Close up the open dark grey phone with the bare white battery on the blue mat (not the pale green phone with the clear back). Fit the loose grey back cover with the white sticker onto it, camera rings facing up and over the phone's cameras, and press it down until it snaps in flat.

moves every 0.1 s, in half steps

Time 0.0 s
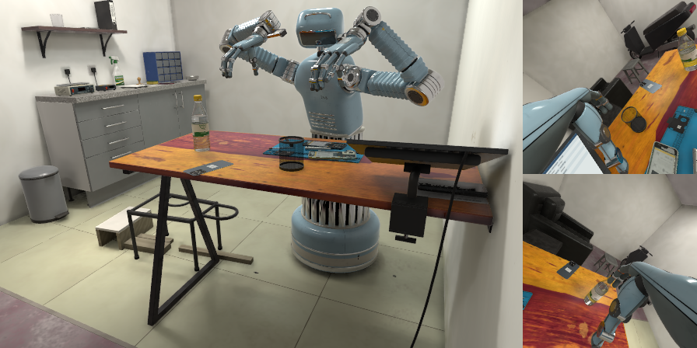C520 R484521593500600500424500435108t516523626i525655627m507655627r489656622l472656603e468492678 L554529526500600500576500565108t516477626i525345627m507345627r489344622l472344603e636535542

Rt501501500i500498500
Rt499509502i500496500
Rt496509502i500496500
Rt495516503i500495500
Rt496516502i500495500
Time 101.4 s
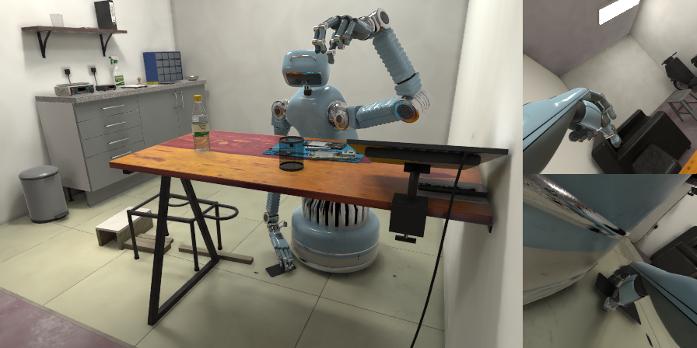C520 R523767643488599498539503408069t516578627i525661625m506665627r486684611l466665593e519648681 L546505497465587464561550562040t516439627i526383627m507382627r491437572l480439562e626548536

Ri499498501l499501499
Rm501498500
Ri500498502m500497501l499501499
Rm500495501l500501498
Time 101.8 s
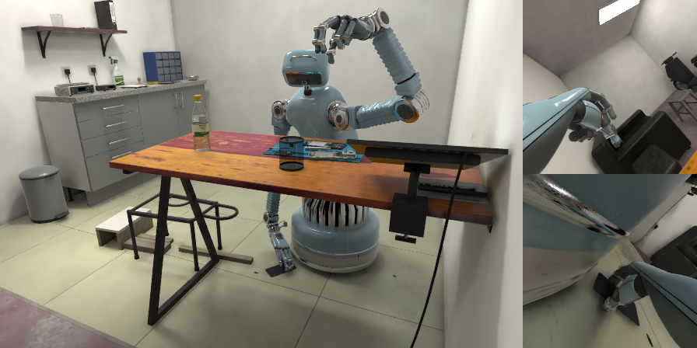C520 R523767643488599498539503408067t516578627i525661625m507663626r486684611l465666592e519648680 L546505497465587464561550562040t516439627i526383627m507382627r491437572l480439562e626548536

Ri501499501m499495502
hold
R498500502i501500500l500501499
R498496502t500499500i500501500m499499501
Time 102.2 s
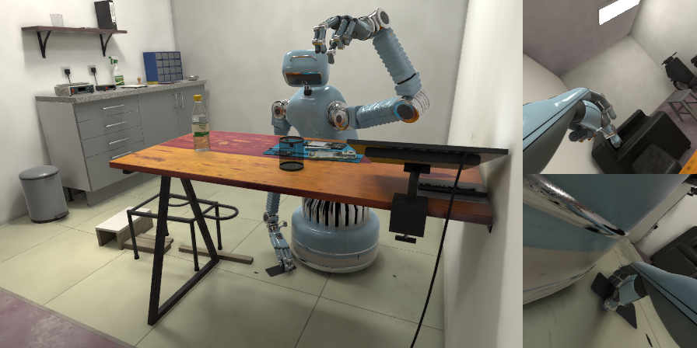C520 R523766643488599498540503408066t516578627i526661626m506660628r486684611l466665594e519648682 L546505497465587464561550562040t516439627i526383627m507382627r491437572l480439562e626548536

R500494502i500501499m499501500
R502494498502502502500i500501499m500504499
R502496496m501503499l499501499
R502500496m501501499
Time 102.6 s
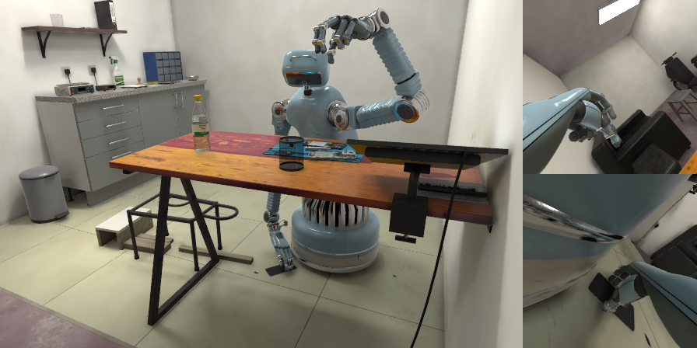C520 R523766643487599500539505408069t516578627i526662625m506663627r486684611l465666592e521647689 L546505497465587464561550562040t516439627i526383627m507382627r491437572l480439562e626548536

R502502496l500501499
R502504498i500499500l500501498
R500504500
R500504500
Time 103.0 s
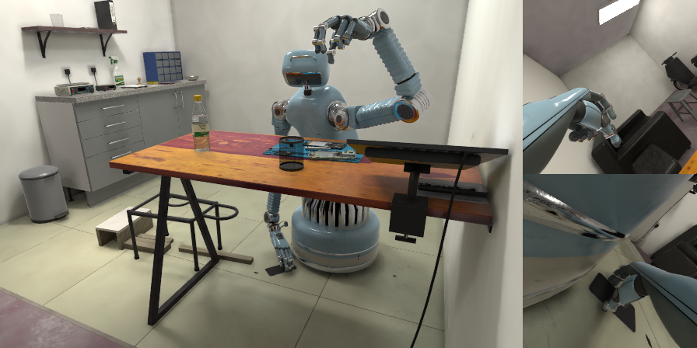C520 R523766643487599499539505408068t516578627i526661625m506662627r486684611l466665593e521647686 L546505497465587464561550562040t516439627i526383627m507382627r491437572l480439562e626548536

R500506500l500501499
Ri499500501
R500504500i499498502m500500501
hold
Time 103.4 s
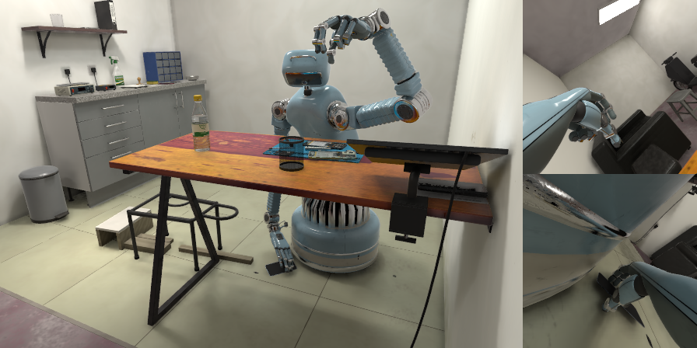C520 R523767643487599498539504408068t516578627i525661626m506662627r486684611l466666593e520648682 L546505497465587464561550562040t516439627i526383627m507382627r491437572l480439562e626548536

Ri499499501l499501499
hold
Ri500501499l499501499
Ri501501498l500501498
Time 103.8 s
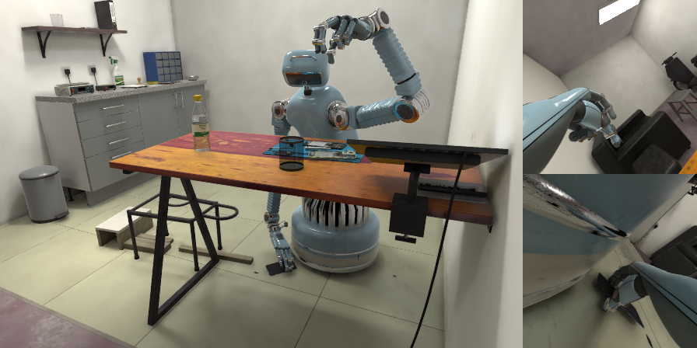C520 R523767643487599498539503408068t516578627i525661625m506662627r486684611l465667592e520648682 L546505497465587464561550562040t516439627i526383627m507382627r491437572l480439562e626548536

Ri502502498
hold
Rl500501499
Ri500499501
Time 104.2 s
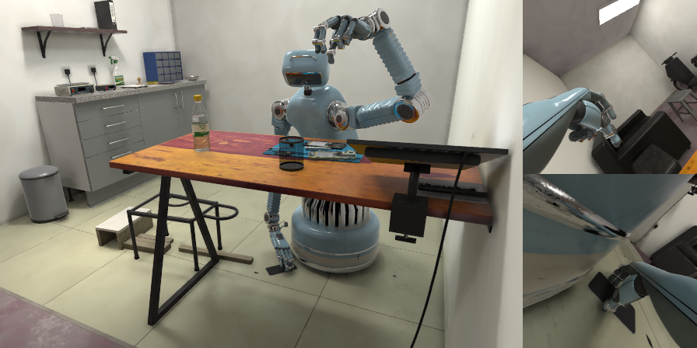C520 R523767643487599498539503408068t516578627i526662624m506662627r486684611l466665594e520648682 L546505497465587464561550562040t516439627i526383627m507382627r491437572l480439562e626548536

Ri499499501
Rt500506498
Ri499499501l499501499
Rt501506498i499498501
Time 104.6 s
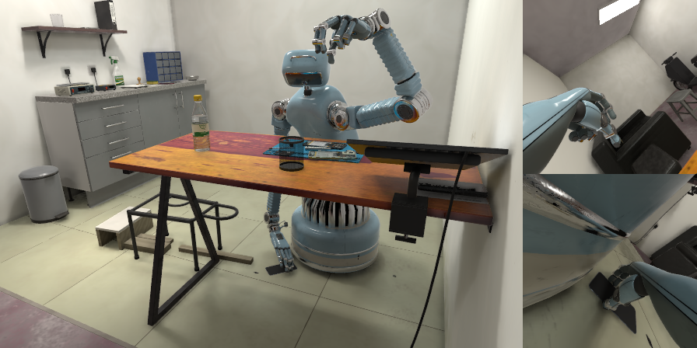C520 R523767643487599498539503408064t516582625i525662625m506662627r486684611l465666592e520648682 L546505497465587464561550562040t516439627i526383627m507382627r491437572l480439562e626548536

Rt501506498i499498502l500501499
Rt501506498l500501498
Rt501506498
Rt501505498i500499500
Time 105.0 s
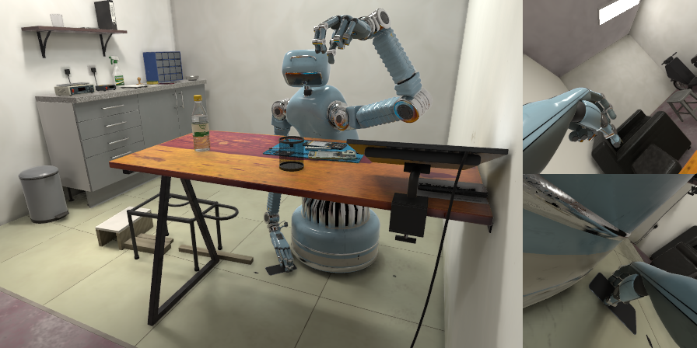C520 R523767643487599498539503408057t517588623i525661626m506662627r486684611l466666593e520648682 L546505497465587464561550562040t516439627i526383627m507382627r491437572l480439562e626548536

Rt501504498i501501499l500501499
Rt501503499
Rt500501500i502501499
Ri502501499
